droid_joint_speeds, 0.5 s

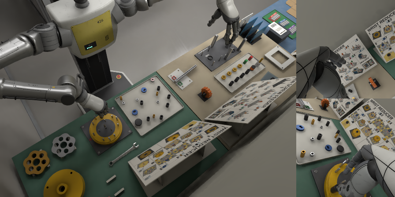R joints 111 83 -113 131 -106 35 -134, 471 -192 103, 0 0 -100, 83 56 0, 15, tips 15 29 134, 16 72 135, 7 47 76, -11 44 71. L joints 80 83 -34 110 88 -98 45, 590 380 406, 0 0 -100, -100 0 0, 104, tips 9 10 133, 25 -112 135, 7 -113 135, -11 -113 131. Torso joints 645. Base. Camera 915 -279 1025, -35 31 -88, 60 80 4

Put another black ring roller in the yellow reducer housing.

[0.06, -0.60, 0.30, 0.04, -0.35, 0.69, 1.42, 0.86, 0.000, 0.000, 0.000, 0.000, 0.000, 0.000, 0.000, 0.000, 0.005, 0.000, 0.000, 0.000, 0.00, 0.00, 0.00, 0.00, 0.00, 0.00, 0.00, 0.00, 0.000, 0.000, 0.000, 0.000, 0.000, 0.000, 0.000, 0.000, 0.000, 0.000, 0.000, 0.000, 0.001, 0.000, 0.000, 0.000]
